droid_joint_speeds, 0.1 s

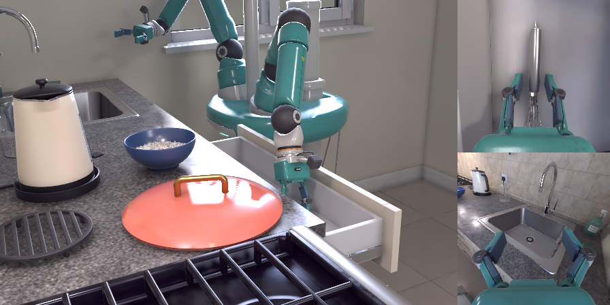R joints 57 5 120 79 80 27, 427 -389 1116, 84 54 -7, 55 -81 20, 96. L joints 61 38 86 -46 19 69, 328 733 790, 12 41 -91, 99 1 14, 41. Torso joints 522. Camera 903 1650 1339, -38 -86 -33, -91 42 -5

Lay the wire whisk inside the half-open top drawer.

[-0.01, 0.00, 0.00, 0.00, -0.01, 0.00, 0.00, -0.08, -0.35, 0.18, 0.25, 0.17, -0.22, 0.58, 0.000]
